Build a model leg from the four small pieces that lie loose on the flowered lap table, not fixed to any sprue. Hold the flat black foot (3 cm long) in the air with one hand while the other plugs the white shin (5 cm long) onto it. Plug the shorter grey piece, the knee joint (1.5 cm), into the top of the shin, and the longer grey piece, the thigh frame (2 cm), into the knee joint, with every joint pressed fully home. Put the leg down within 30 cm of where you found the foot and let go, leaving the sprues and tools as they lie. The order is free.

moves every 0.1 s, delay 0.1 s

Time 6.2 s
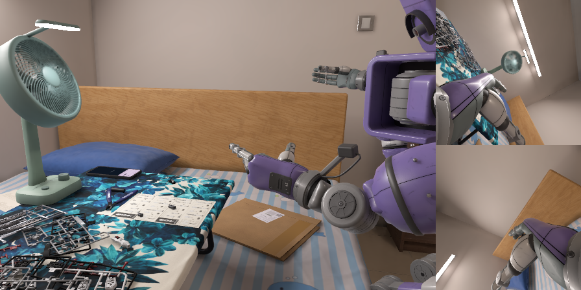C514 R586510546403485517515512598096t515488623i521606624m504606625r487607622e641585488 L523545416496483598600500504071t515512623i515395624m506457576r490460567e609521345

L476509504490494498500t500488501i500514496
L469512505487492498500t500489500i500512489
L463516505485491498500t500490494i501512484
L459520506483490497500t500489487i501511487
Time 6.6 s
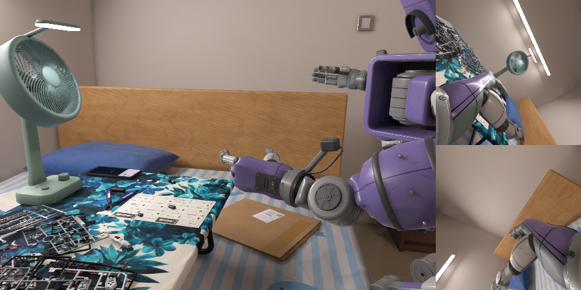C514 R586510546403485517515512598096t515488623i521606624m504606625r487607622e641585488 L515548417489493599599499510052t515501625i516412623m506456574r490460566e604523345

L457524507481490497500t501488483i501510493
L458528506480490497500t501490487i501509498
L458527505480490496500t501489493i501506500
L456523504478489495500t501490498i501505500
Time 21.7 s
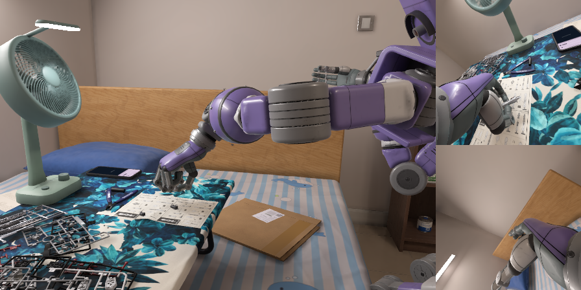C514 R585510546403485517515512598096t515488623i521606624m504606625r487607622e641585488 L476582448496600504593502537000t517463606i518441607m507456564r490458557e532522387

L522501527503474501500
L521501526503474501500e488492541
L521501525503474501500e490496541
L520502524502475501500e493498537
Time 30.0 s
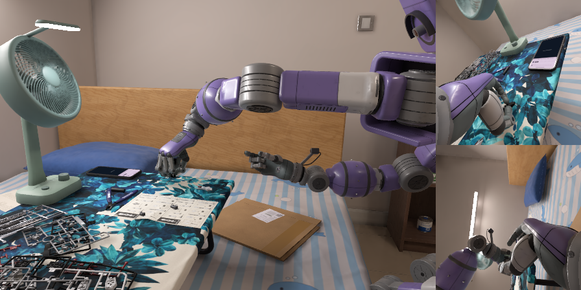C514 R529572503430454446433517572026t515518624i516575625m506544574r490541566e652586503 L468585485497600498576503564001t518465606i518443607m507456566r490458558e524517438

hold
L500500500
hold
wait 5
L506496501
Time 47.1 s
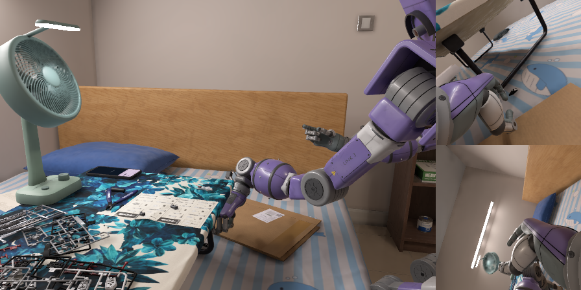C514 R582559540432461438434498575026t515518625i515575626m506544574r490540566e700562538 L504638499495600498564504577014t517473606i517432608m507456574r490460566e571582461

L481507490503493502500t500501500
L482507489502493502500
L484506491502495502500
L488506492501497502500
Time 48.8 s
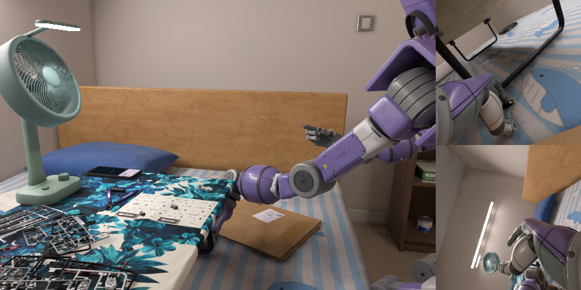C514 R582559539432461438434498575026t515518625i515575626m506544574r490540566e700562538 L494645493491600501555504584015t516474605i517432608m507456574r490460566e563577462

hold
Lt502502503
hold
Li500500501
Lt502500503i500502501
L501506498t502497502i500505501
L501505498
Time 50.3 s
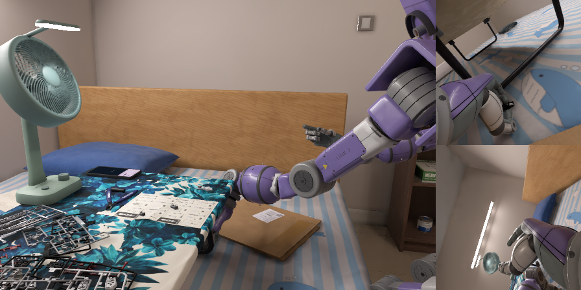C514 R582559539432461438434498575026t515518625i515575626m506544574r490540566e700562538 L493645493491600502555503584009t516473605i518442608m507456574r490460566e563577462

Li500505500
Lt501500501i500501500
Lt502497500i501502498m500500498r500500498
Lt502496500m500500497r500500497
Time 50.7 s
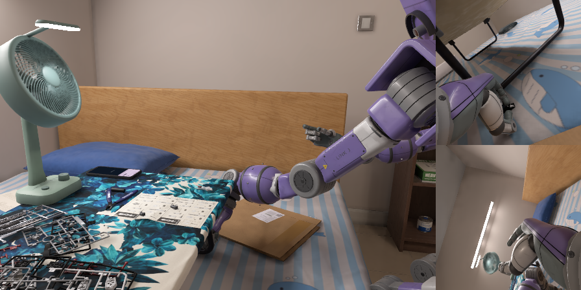C514 R582559539432461438434498575026t515518625i515575626m506544574r490540566e700562538 L493645493491600502555503584007t516473605i519446608m507456574r490460566e563577462

L500504498i500502499
L499502498m500500497r500500497
L500502498i500503499m500500497r500500497
L500502498m500500497
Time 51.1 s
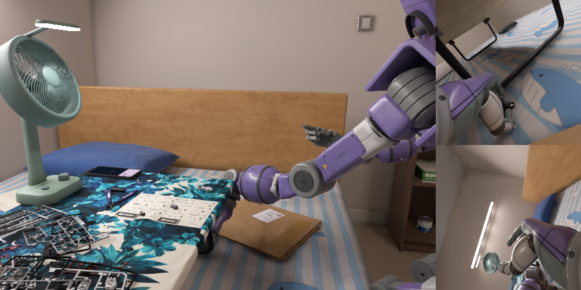C514 R582559539432461438434498575026t515518625i515575626m506544574r490540566e700562538 L494645493491600502555503584004t517470605i519446607m507456571r490460563e563577462

Lm500500497r500499498
hold
hold
L500501499m500500499r500499499
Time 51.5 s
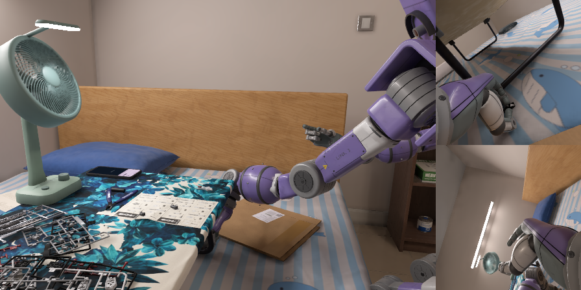C514 R582559539432461438434498575026t515518625i515575626m506544574r490540566e700562538 L494645493491600502555504584004t517470606i519446608m507456567r490459560e563577462

hold
L500501500
hold
hold
hold
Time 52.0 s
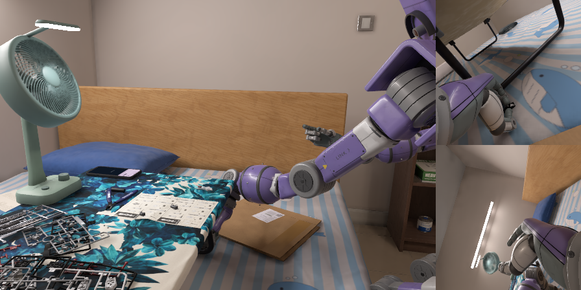C514 R582559539432461438434498575026t515518625i515575626m506544574r490540566e700562538 L494645493491600501555504584004t517470606i519446608m507456567r490458559e563577462

L500500500t499500499
hold
L500499500
L501497500t499500500
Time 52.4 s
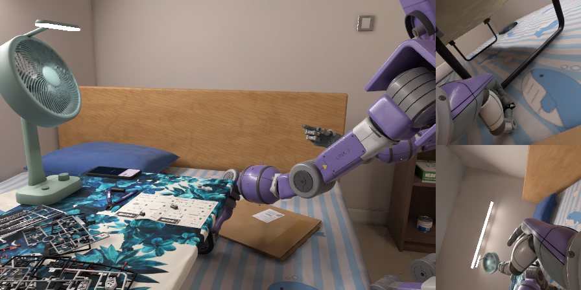C514 R582559540432461438434498575026t515518625i515575626m506544574r490540566e700562538 L494645493491600501555504584005t517471606i519446607m507456567r490458559e563577462

L501495501m499500501r500500501
L501494501i500502499
L502493502t500498499
L503493502
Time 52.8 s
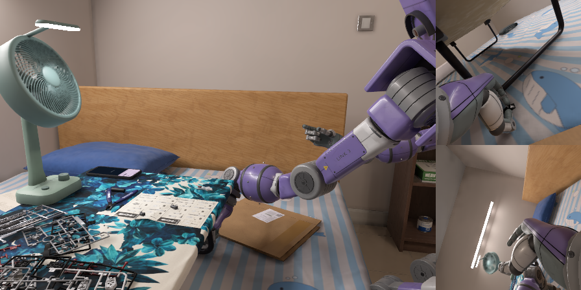C514 R582559540432461438434498575026t515518625i515575626m506544574r490540566e700562538 L494643493491600501555504584005t516471606i519447607m506456567r490458560e563577462

hold
hold
L500500500
hold
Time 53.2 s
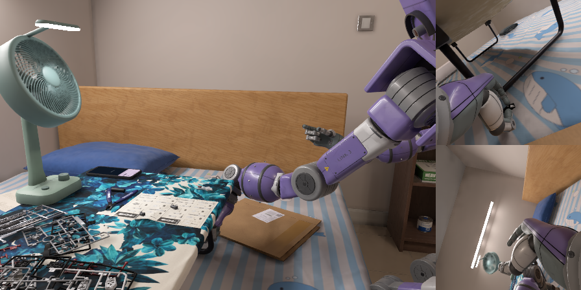C514 R582559540432461438434498575026t515518625i515575626m506544574r490540566e700562538 L494641494491600501555504584004t516471606i519446608m506456567r490458560e564578461

L501499501
L506497504
L512493508
L517489512
L520486514500501500500
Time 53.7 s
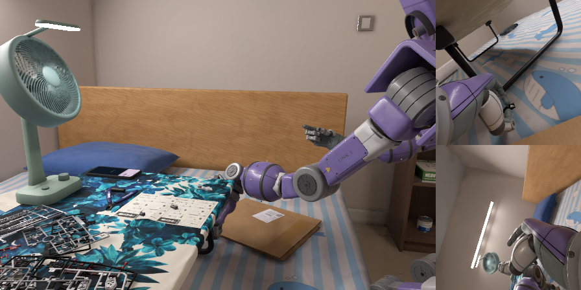C514 R582559540432461438434498575026t515518625i515575626m506544574r490540566e700562538 L497640496491600501555504584004t516471606i519446608m506456567r490458560e566579462

L524481518501504500500
L525474520502508501500
L524467522503514502500
L521462524504519503500e513511490
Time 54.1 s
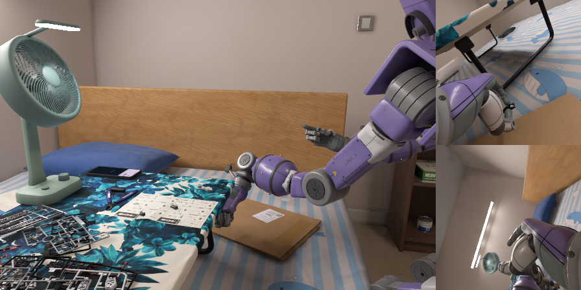C514 R582559540432461438434498575026t515518625i515575626m506544574r490540566e700562538 L507631503491599504560503580004t516471606i519446608m506456567r490458560e573582462

L520459525505521503500e508509490
L519458524505522503500i501503498
L519457523505523504500
L518456521506524504500m500500499r500500499
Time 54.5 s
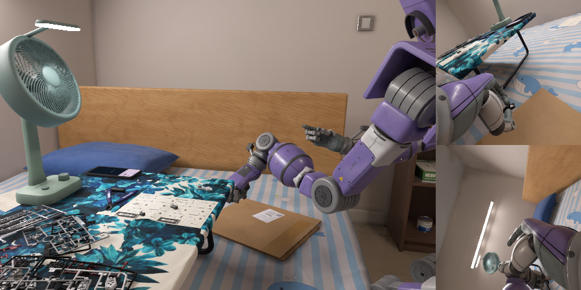C514 R582559539432461438434498575026t515518625i515575626m506544574r490540566e700562538 L515614514488598513581501559004t516471606i519446608m506456567r490458560e578586458

L515459512506526504500t500498499i500503499
L511461504507527504500
L507463495507528504500e481505470
L504465488507528504500e472503462
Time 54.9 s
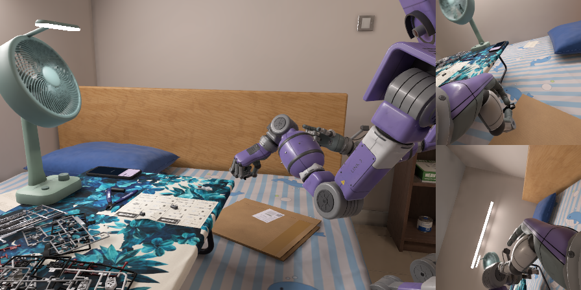C514 R582559540432461438434498575026t515518625i515575626m506544574r490540566e700562538 L522596520490596526597503525004t516470606i519446608m506456566r490458559e578589453

L503468484507528504500e475501462
R499501499 L503468484507529504500e480500466
R493503493497497500500 L502468485507528504500e481497470
R485505486494494500500 L501468484507529504500
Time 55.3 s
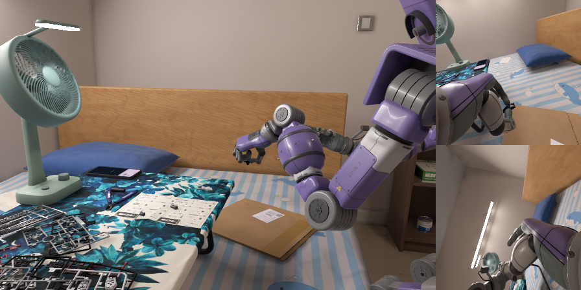C514 R582559539432461438434498575026t515518625i515575626m506544574r490540566e700562538 L524581515497592539598510484004t516470606i519446608m506456566r490458559e568590438

R477507479491492501500 L501470483507529504500
R472510475489490501500 L501472482507529504500
R466512469487488501500 L501478480506528504500
R462512465485486501500 L501484478506528504500
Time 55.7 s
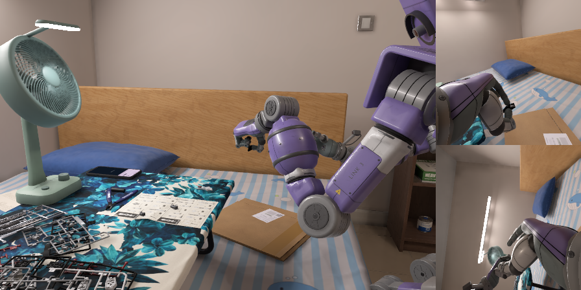C514 R575561533438454437427505568026t515518625i515575626m506544574r490540566e690566538 L525570509508589546585518450004t516470606i519446608m506456566r490458559e560587426

R458514461483485501500 L501487475507529504500
R457514460483484501500 L501490473507529503500e496495478
R457514460483484501500 L501491474507528503500
R457514460483484500500 L501492476507526503500
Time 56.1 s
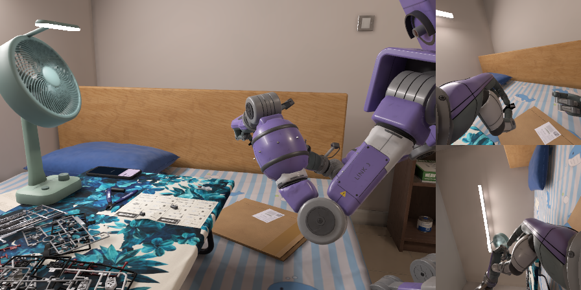C514 R557567515455436438413518545026t515518625i515575626m506544574r490540566e669570533 L527562498523585547552530420004t516470606i519446608m506456566r490458559e556584414

R457515459483485500500 L501492478506524503500
R459513460484486501500 L502493481505521503500
R463505462486487501500 L501494484504517503500
R470494468490491500500 L501496487503514502500
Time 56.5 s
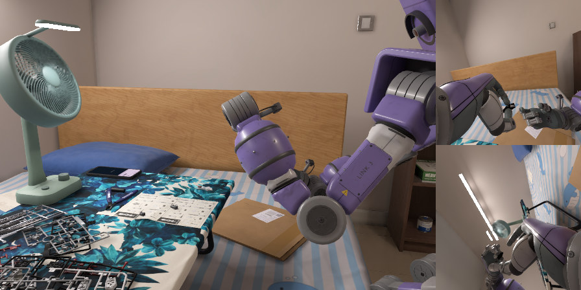C514 R540572498470421447405524518026t515518625i515575626m506544574r490540566e643572518 L528558488535582545520540411004t516470606i519446608m506456566r490458559e553581410

R480485477494495499500 L501497491502510501500
R488481484 L500498494501507501500
R493482489e499494507 L500499497
R496487493
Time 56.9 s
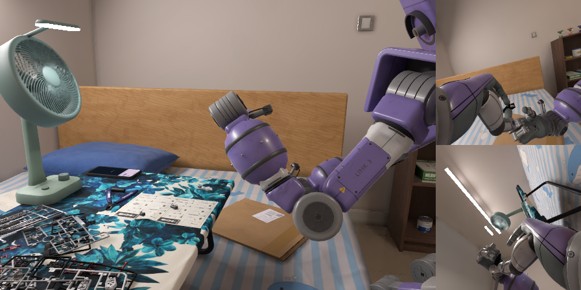C514 R531566487475416453404525506026t515518625i515575626m506544574r490540566e633570508 L528557483540582542504544410004t516470606i519446608m506456566r490458559e551579410

R498493496
hold
L500500500
hold
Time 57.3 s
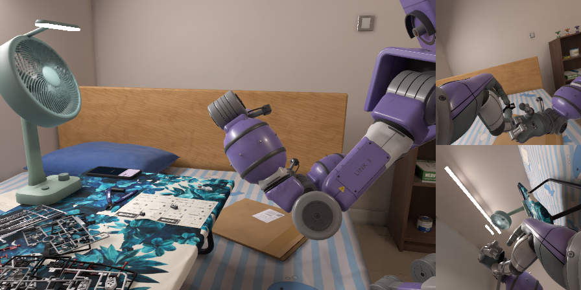C514 R529563485474416453404526507026t515518625i515575626m506544574r490540566e633569510 L528557483540582541504544410004t516470606i519446608m506456566r490458559e550578410

Rt500502500i500498500
R500498499499501500500
R499496497498502500500t500502500
R499494496498503499500
R499493495498504499500
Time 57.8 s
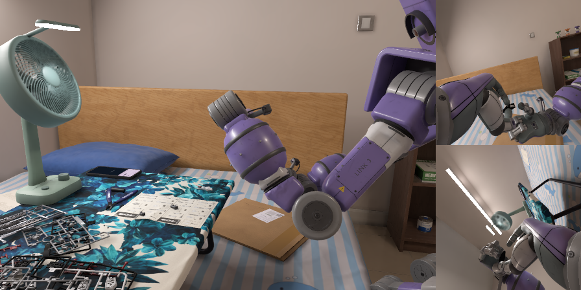C514 R529562484473415455404526508023t515520625i515573626m506544574r490540566e633569510 L528557483540582541504544410004t516470606i519446608m506456566r490458559e550578410

R499493495497504499500
R499494496497503500500
R499496497498502500500
R499497498
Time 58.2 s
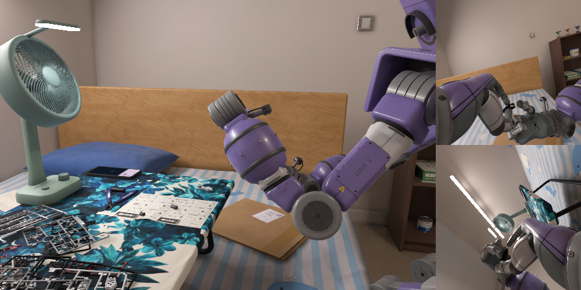C514 R529559483470414459405527512023t515521625i515573626m506544574r490540566e635571509 L528557483540582541504544410004t516470606i519446608m506456566r490458559e550578410

R500498499
hold
hold
hold
R500501500499499499500t500503499i500496499
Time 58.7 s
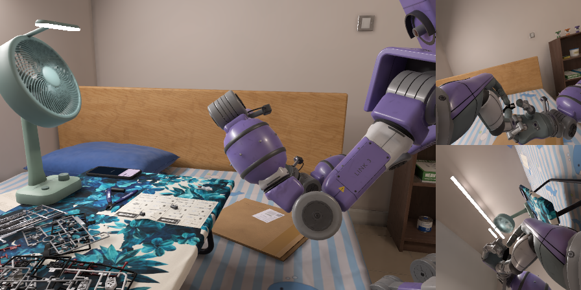C514 R529558482470414460405528512023t515521625i515573626m506544574r490540566e635572509 L528557483540582541504544410004t516470606i519446608m506456566r490458559e551578410

R500502499499497498500t500507499i500492499m500500498r500500498
R500501499499498498500t500502500i500497500m500499500r500500499
R500500500t500499500i500501500m500500501r500500501
Ri500503500r500500501
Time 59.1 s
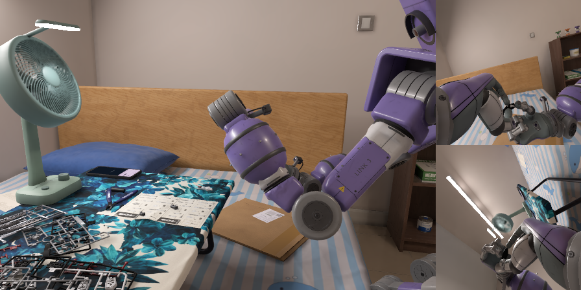C514 R528559482469414460405530510017t515524624i515569625m507543573r490540565e636572510 L528557483540582541504544410004t516470606i519446608m506456566r490458559e551578410

Rt500498500i499502500
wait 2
Rt500504500i500495500
hold
Rt500504500i500494500
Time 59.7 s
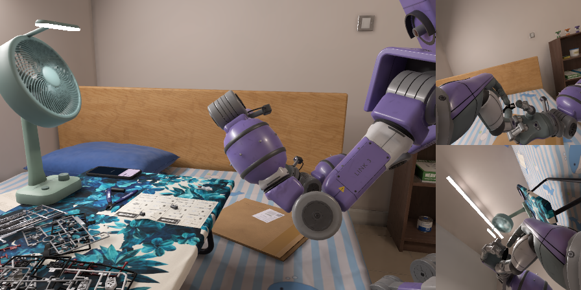C514 R529559482469414460405530510020t515522624i515571626m507544575r490540566e636572510 L528557483540582541504544410004t516470606i519446608m506456566r490458559e551578410

Rt500501501i500499500
R500499500t500503500i501495499m500500499r500500499
Rt500506499i501492498m500500497r500500497
hold
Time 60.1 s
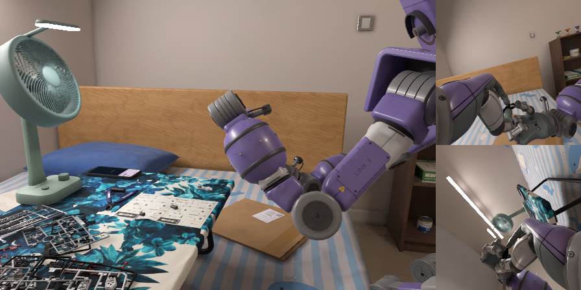C514 R528559482469414460405530510016t515525625i515568626m507544575r490540566e636572510 L528557483540582541504544410004t516470606i519446608m506456566r490458559e550578410

Rt501508498i501491498m500500497r500500497
Rm500500497r500500497
Rm500500497
Rt500504499m500500497r500500497 Lt500500499
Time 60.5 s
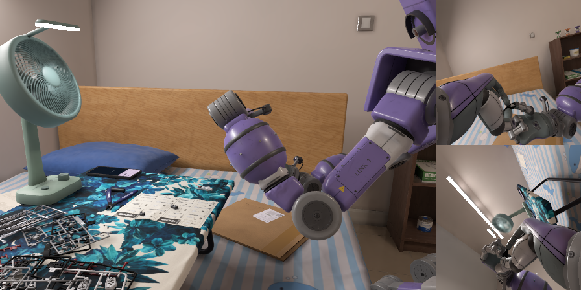C514 R529559482469414460405530510010t515529624i516564625m507544570r490540562e636572510 L528557483540582541504544410003t516470606i519446608m506456566r490458559e550578410

Rm500500497r500501497 Lm500500501
Rm500500497 Lr500500501
Rt500502500i500498500m500500499r500500499
Rt501500500i500501500m500500502r500499502 Lt500499500
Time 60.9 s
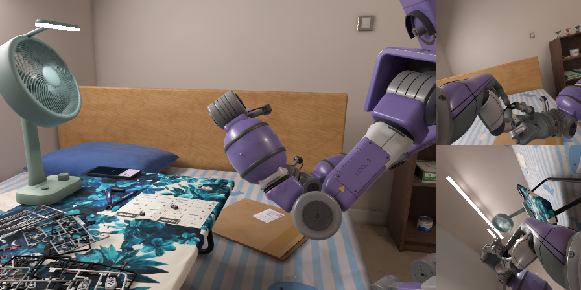C514 R529558482469414460405530510010t515529624i516563625m507544567r490541558e636572510 L528557483540582541504544410004t516470605i519447608m506456567r490458560e550578410

Rt501499500m500500502
Rt501498500i500502500m500500502 Lm500500501
Rt500494500i500506500m500500502r500500502 Lt500499500
Rt500494500i500507500r500500503
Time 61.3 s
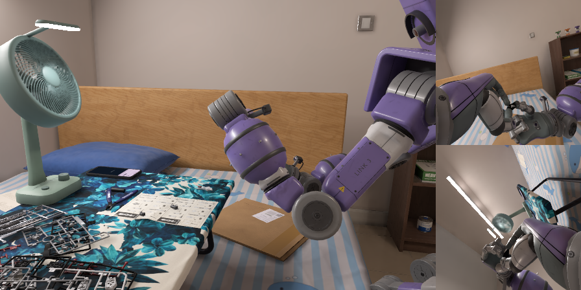C514 R529558482469414460405530510012t515527624i516565625m507544569r490540560e636572510 L528557483540582541504544410003t516470606i519448607m506457567r490458560e550578410

Rt500495500i500506500m500500502r500500504 Lt500498499i500503499
Ri500504501m499500504r500500504
Rt500498501
hold
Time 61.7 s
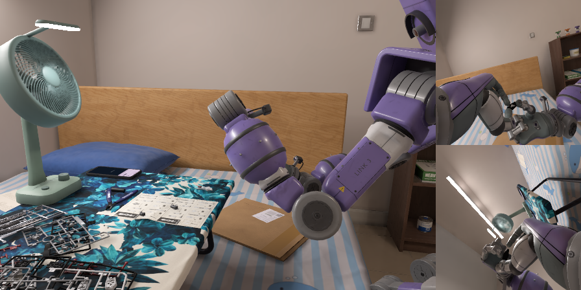C514 R528558482469414460405530510021t515522624i516572625m506544572r490540565e636572510 L528557483540582541504544410003t516469606i519447608m506457568r490458560e551578410

Ri499500500
Rm500500501
L500500500500499501500
L500500500499497504500
L500500500497495507500
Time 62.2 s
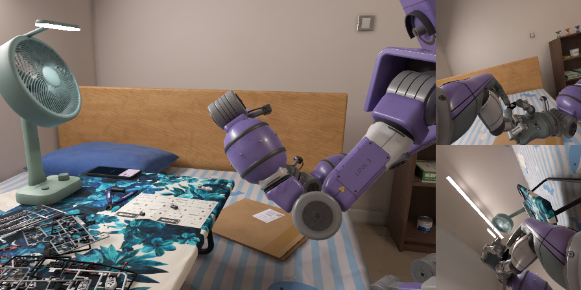C514 R528558482469414460405530510023t515521625i515573626m506543574r490540566e636572510 L528557483539582542504544410003t516469606i519447608m506457568r490458560e551578410

L500501501496493509500
L500501501496493509500e501501497
L500501501496493508500
L500500500497494507500
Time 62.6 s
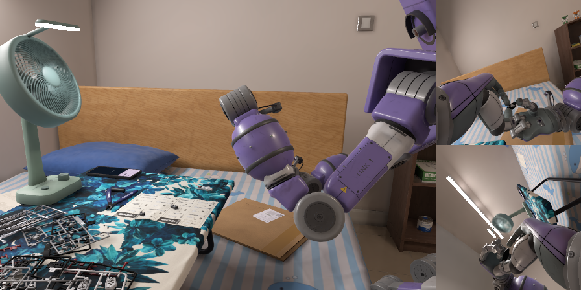C514 R529558482469414460405530510023t515521625i515573626m506543574r490540566e636572510 L528557483526588540507540408003t516469606i519447608m506457568r490458560e551578408

R500500500 L500500500498497504500
L500500500499499502500
hold
hold
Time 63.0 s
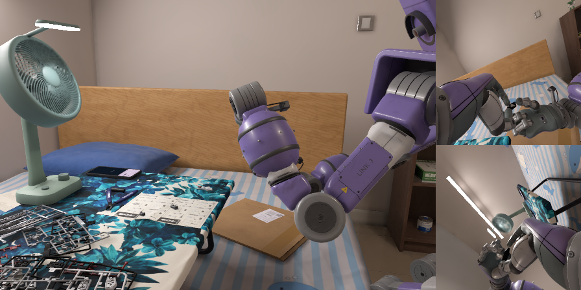C514 R528558482469414460405530510023t515521625i515573626m506543574r490540566e636572510 L527558483518591538510537408003t516469606i519447608m506457568r490458560e551578407

R501500500500501498500
R502500500500502495500
R502500500500504493500
R502500500501504492500
